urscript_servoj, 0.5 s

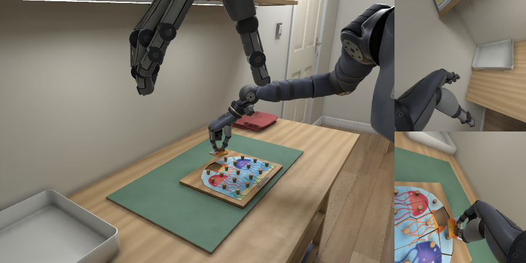R joints -40 50 31 103 61 -46 -6, 357 -542 79, -1 0 -100, 100 -8 -1, 1, tips 15 35 125, 16 58 126, 7 44 66, -10 41 59, -22 41 53. L joints 106 42 -74 113 76 -97 68, 507 138 483, 0 0 -100, -100 0 0, 96, tips 15 12 123, 21 -106 124, 4 -106 125, -13 -107 122, -28 -104 102. Torso joints 754. Base. Camera 549 435 543, -10 -92 -37, -99 12 -1
servoj([-0.6953, 0.8768, 0.5376, 1.7955, 1.0565, -0.8005, -0.0967]) # right
rq_move(252) # right
set_thumb([0.015, 0.035, 0.125]) # right
set_index([0.016, 0.058, 0.126]) # right
set_middle([0.007, 0.044, 0.066]) # right
set_ring([-0.010, 0.041, 0.059]) # right
set_little([-0.022, 0.041, 0.053]) # right
servoj([1.8510, 0.7321, -1.2962, 1.9727, 1.3314, -1.6968, 1.1882]) # left
rq_move(0) # left
set_thumb([0.015, 0.012, 0.123]) # left
set_index([0.021, -0.106, 0.124]) # left
set_middle([0.004, -0.106, 0.125]) # left
set_ring([-0.013, -0.107, 0.122]) # left
set_little([-0.028, -0.104, 0.102]) # left
set_torso([0.754])
set_base([0.000, 0.000, 0.0000])

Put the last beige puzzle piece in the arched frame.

servoj([-0.5625, 1.0015, 0.3197, 1.6595, 1.4252, -0.7653, -0.6319]) # right
rq_move(255) # right
set_thumb([0.016, 0.043, 0.123]) # right
set_index([0.017, 0.050, 0.124]) # right
set_middle([0.006, 0.044, 0.066]) # right
set_ring([-0.010, 0.041, 0.060]) # right
set_little([-0.021, 0.041, 0.053]) # right
set_base([0.000, 0.000, 0.0001])
